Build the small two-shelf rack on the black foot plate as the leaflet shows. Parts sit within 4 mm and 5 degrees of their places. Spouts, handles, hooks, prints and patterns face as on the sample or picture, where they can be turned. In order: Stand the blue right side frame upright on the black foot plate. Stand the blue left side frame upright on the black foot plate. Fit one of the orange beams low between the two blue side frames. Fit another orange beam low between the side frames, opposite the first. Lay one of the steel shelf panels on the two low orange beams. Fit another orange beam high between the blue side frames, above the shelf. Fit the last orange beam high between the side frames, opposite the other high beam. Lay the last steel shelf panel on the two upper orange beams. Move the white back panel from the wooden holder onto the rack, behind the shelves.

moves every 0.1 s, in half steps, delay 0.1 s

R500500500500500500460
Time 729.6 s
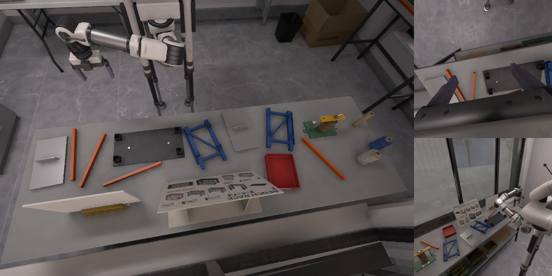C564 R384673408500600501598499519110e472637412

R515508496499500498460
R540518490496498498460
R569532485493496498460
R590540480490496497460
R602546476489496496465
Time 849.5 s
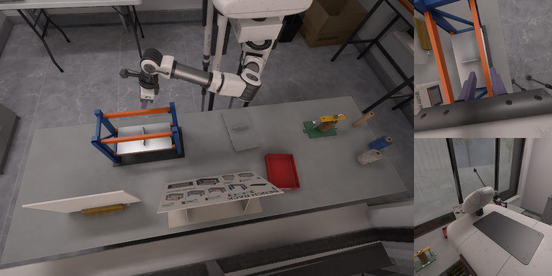C564 R443672373467594494482500598029e546643377

R619494518504498495500
R619498518504498495500
R619502518502498493500e603508497
R620508517
R620512517502500496500
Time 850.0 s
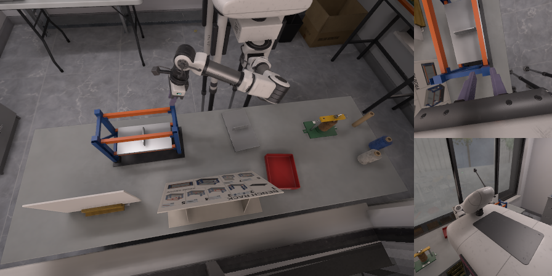C564 R475671377471596495481500598029e578643374

R619516515504500495500
R618520517502500493500
R616522518502498493500
R617524519
R618528517502498496500e601542534
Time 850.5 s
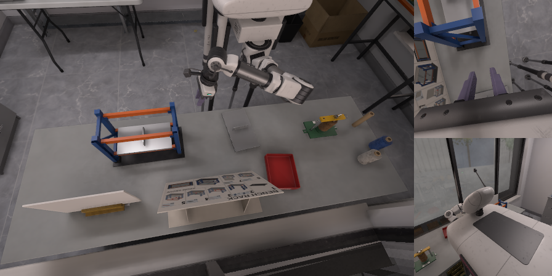C564 R505676381474597496480499598029e605648379

R618530517501500494500e599548538
R615532516502500493500
R615534516
R615536516502498496500
R615538516501498494500e599530591
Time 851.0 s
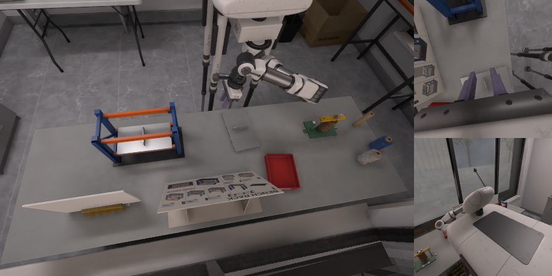C564 R534684385478597496480499598029e630662392

R613538517502498493500e593526600
R613538517e587522612
R610538517502500496500e577528619
R612540516501500494500e569518631
R610540517501498494500e557514635
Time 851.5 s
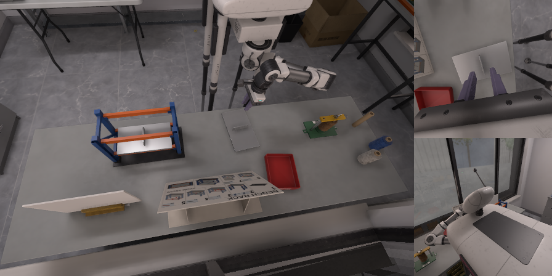C564 R559693388481598497479499598029e648667414

R612538516501498494500e545504644
R612538516501498494500e532512639
R613538517502498493500e519506636
R610538517e509510628
R612536516501500494500e498496624
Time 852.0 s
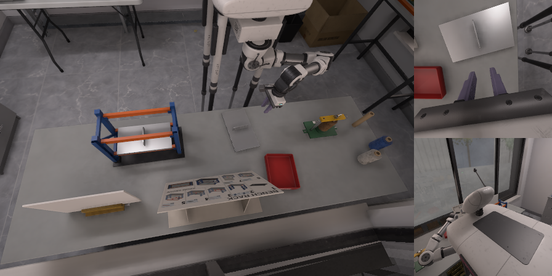C564 R590703393485599498477499597029e660671456

R612534516501500494500e493508608
R613534517501498494500e486498598
R613532517501498494500e482494589
R616530518501498494500e482500576
R615528516501500494500
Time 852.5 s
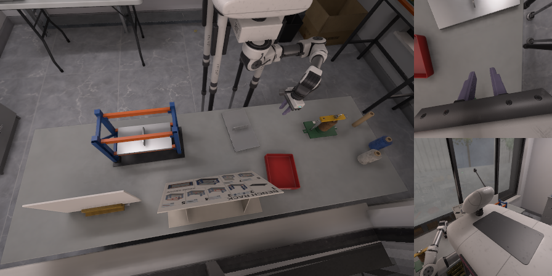C564 R616711396489599498477499597029e658671477

R615528516501500494500
R613526517501498494500
R613520517501498494500e486478535
R609516515501498494500e488468527
R591510511501500494500
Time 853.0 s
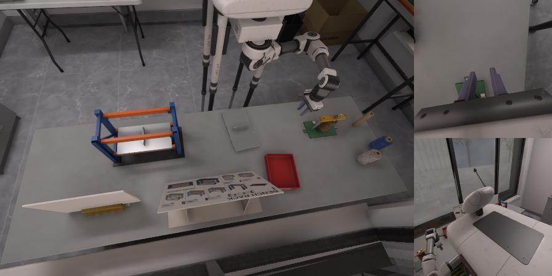C564 R645718400492600499475499597029e654674489

R563508507
R534504505500500497500
hold
hold
hold
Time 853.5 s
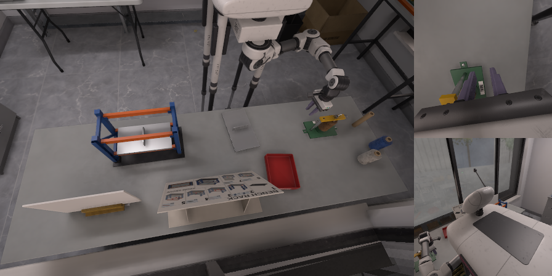C564 R656719402494600499475499597029e653671492

hold
hold
B500498500
B500496500
B500492500
B499489500
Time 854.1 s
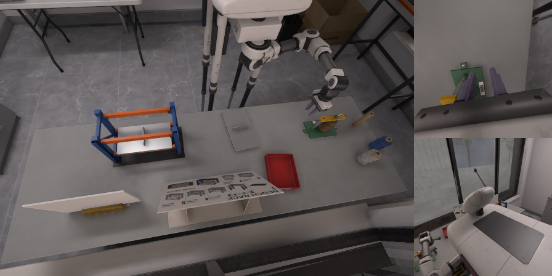C564 R655719402494600499475499597029e652671492

B499486500
B499483500
B499480500
R502500499 B499476500
B499474500
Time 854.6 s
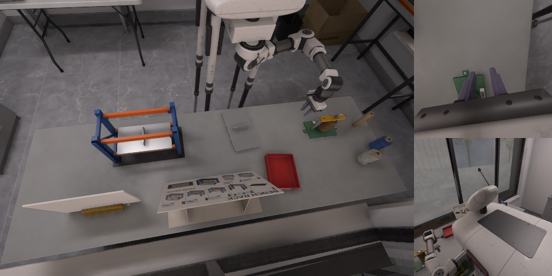C564 R647719400494600499475499597029e645671491

B499471500
B498469500
B498466500
B498464500
B498461500
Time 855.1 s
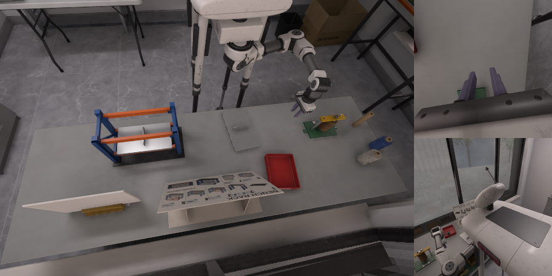C564 R632719398494600499475499597029e630671488

B498460500
B498458500
B498456500
B498455501
B497454501
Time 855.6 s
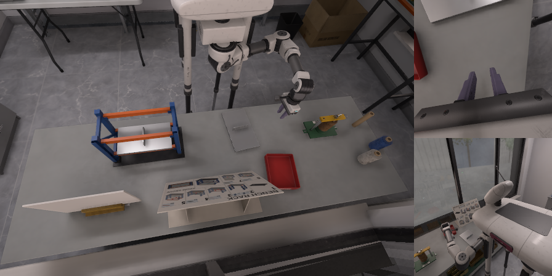C564 R611719395494600499475499597029e610671485

B497453500
B497452500
B498452500
B498451500
R500500500 B498451500
